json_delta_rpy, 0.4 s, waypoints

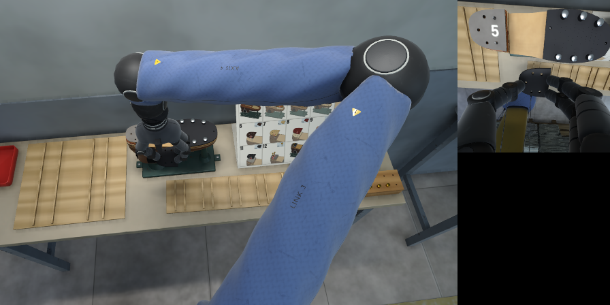R 653 -209 1029, 1 1 -100, -1 -100 -1, 39, tips 0 -29 176, 15 33 178, -15 33 178. Base. Camera 197 -319 1898, 45 -7 -89, -12 -99 2

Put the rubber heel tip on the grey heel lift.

{"arm": {"position": {"x": 67.9, "y": 66.3, "z": 28.9}, "rotation": {"roll": 0.2, "pitch": -0.1, "yaw": 0.0}, "grip": 0.16, "thumb": {"thumb_x": 0.0, "thumb_y": 7.1, "thumb_z": -1.9}, "index": {"index_x": 0.0, "index_y": -5.1, "index_z": -1.2}, "middle": {"middle_x": 0.0, "middle_y": -4.4, "middle_z": -1.0}}}
